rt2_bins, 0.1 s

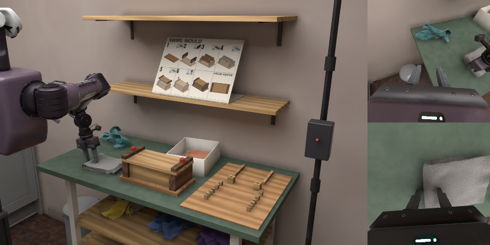R 485 32 882, 1 -16 -99, 5 -99 16, 42. L 519 296 1047, 63 -33 -71, -46 -89 0, 39. Base. Camera -702 -1145 1588, 84 46 -30, 48 -88 0

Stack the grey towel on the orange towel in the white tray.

0 128 127 128 126 128 128 177 128 128 128 128 128 128 164 128 128 128
